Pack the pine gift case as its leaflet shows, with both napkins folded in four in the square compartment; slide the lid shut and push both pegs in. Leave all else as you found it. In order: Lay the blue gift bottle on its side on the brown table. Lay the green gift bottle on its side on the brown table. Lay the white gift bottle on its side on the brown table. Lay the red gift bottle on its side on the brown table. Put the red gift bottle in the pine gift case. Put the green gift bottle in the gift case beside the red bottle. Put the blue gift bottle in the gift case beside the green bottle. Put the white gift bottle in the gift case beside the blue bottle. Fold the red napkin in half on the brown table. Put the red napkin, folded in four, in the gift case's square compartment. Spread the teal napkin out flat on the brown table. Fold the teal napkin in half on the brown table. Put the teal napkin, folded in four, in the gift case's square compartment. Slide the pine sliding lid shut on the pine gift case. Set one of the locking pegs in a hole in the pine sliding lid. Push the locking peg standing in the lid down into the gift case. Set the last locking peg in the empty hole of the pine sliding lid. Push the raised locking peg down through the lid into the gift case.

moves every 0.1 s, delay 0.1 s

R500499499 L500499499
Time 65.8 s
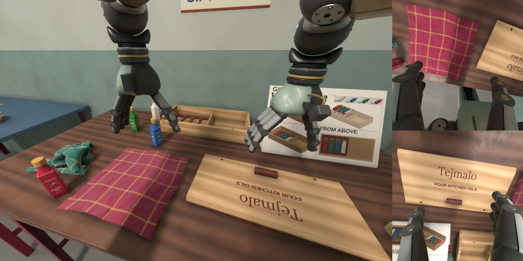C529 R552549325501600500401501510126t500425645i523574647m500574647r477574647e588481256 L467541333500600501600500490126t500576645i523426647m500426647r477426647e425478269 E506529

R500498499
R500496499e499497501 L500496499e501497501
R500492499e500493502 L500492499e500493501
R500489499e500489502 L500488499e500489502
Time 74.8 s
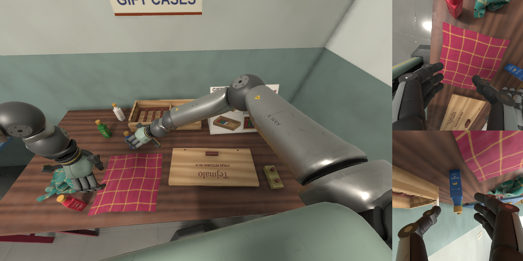C550 R419650364429565529461500408065t500457645i523540646m500540646r477540646e534557332 L407629303499600500479500598056t500538645i523464646m500464646r477464646e364528252 E488550

R500505500
hold
hold
hold
hold
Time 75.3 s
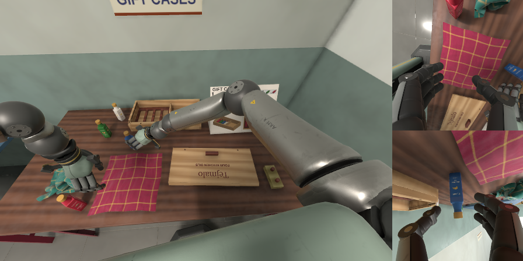C550 R419652365429564529461500408065t500457645i523540646m500540646r477540646e532560332 L407629303500600500479500598056t500538645i523464646m500464646r477464646e364528252 E488550

L502498499
R502498499
L502498499
R502498499
hold
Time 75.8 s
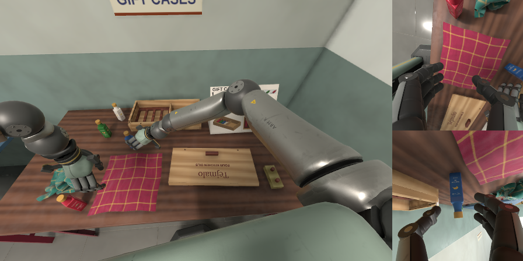C550 R419652365429564529462500408065t500457645i523540646m500540646r477540646e533560332 L407629303500600500479500598056t500538645i523464646m500464646r477464646e364528252 E488550

hold
R496505502500499501500e496512497
R491511505e493522494
R487518507500498500500e485526490
R484521509
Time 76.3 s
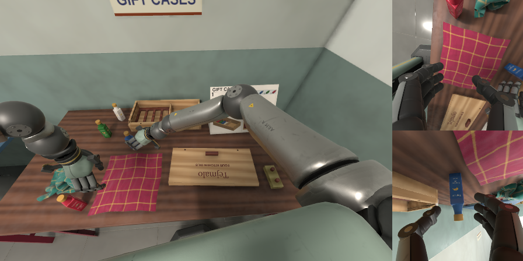C550 R418654365429564529462500407065t500457645i523540646m500540646r477540646e531565331 L407629303500600500479500598056t500538645i523464646m500464646r477464646e363528252 E488550

R482522508500498500500
R483519507t500502500i500498500m500498500r500498500
R487515505501500500500t500505500i500495500m500495500r500495500
R491510503t500509500i500491500m500491500r500491500e483520484
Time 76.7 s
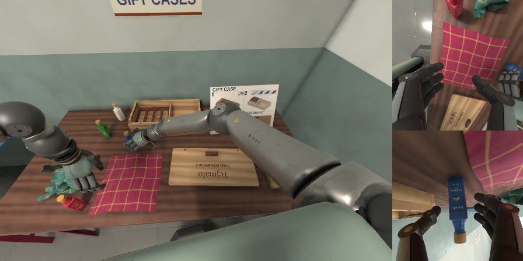C550 R409664369428564526465499406065t500458645i523540646m500540646r477540646e521576324 L407629303500600500479500598056t500538645i523464646m500464646r477464646e364528252 E488550

R496505501t500511500i500489500m500489500r500489500e491514490
Rt500512500i500488500m500488500r500488500 L502499499
Rt500512500i500488500m500488500r500488500
Rt500502500i500499500m500499500r500499500
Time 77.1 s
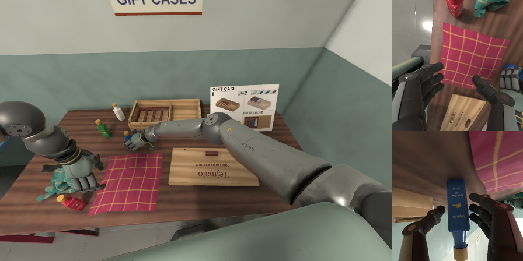C550 R406667370428564527465500406044t500468645i523529647m500529647r477529647e517580321 L407629303500600500479500598056t500538645i523464646m500464646r477464646e364527252 E488550

Rt500507498i500497499m500497499r500497499
Rt500514495i500495498m500495498r500495498
Rt500519493i500491497m500491497r500491497
Rt500516495
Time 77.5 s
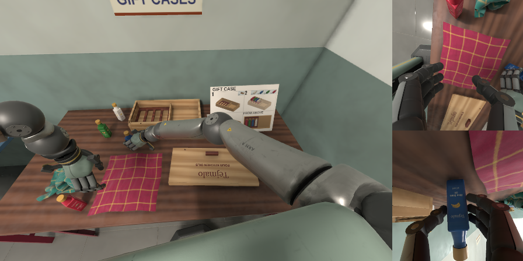C550 R406667370428564527465500406034t500474644i523525646m500525646r477525646e517580321 L407629303500600500479500598056t500538645i523464646m500464646r477464646e364527252 E488550

Rt500517495i500489498m500489498r500490498
Rm500490498
Ri500490498
hold
R501498499
R501494499497503500500
R501490499493506501500
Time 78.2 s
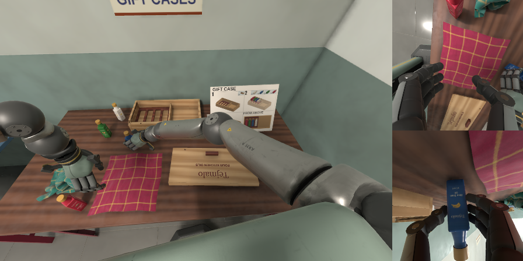C550 R406667370428564527465500406032t500475644i523524646m500524646r477524646e517580320 L407629303500600500479500598056t500538645i523464646m500464646r477464646e364527252 E488550

R501485500490509501500
R502482500488512500500
R504482499486513501500
R510485499486513501500
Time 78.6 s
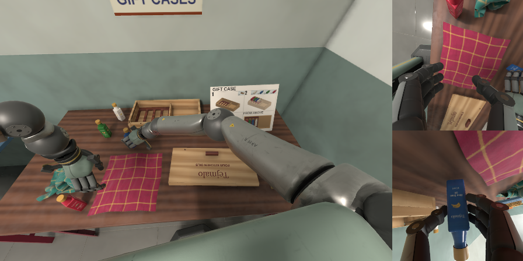C550 R406662370432568527453487413032t500475644i523524646m500524646r477524646e518577322 L407629303500600500479500598056t500538645i523464646m500464646r477464646e364527252 E488550

R525486497483516502500
R538488494481518504500
R549491493481518505500
R553495491483517504500e555502512
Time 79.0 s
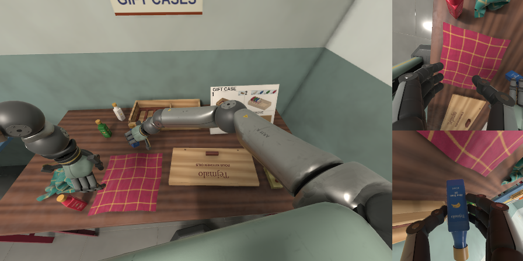C550 R414658370436572526437469429032t500474644i523524646m500524646r477524646e530574328 L407629303500600500479500598056t500538645i523464646m500464646r477464646e364527252 E488550

R555497491483517504500e554502508
R554497490483516505500e554505504
R554497491483516505500e553506500
R554498491483517504500
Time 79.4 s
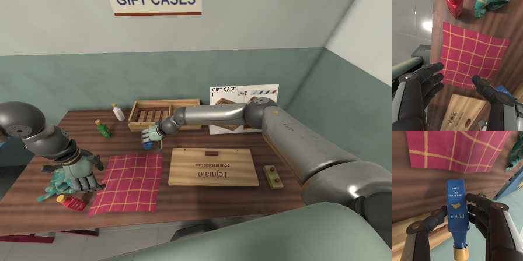C550 R438656366437574523424448462032t500474644i523524646m500524646r477524646e554576332 L407629303500600500479500598056t500538645i523464646m500464646r477464646e363528252 E488550

R553498492483517504500
R554498491483516504500
R554497491483516504500e548500487
R553497491484516504500e545498485
